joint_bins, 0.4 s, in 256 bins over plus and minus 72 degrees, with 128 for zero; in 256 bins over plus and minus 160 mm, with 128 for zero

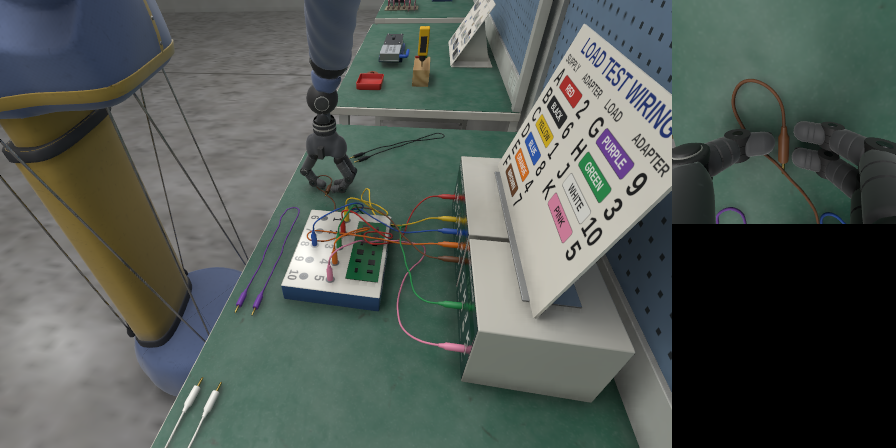R joints 90 15 -131 111 -51 -14 -163, 569 -27 805, 0 0 -100, 96 -27 0, 18, tips 0 -21 159, 15 19 160, -15 20 160. Torso joints 851. Base. Camera 640 -906 1416, -5 76 -65, 100 2 -5

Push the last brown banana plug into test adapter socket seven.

128 128 127 128 129 128 122 30 128 128 128 128 128 128 128 128 128 128 128 128 128
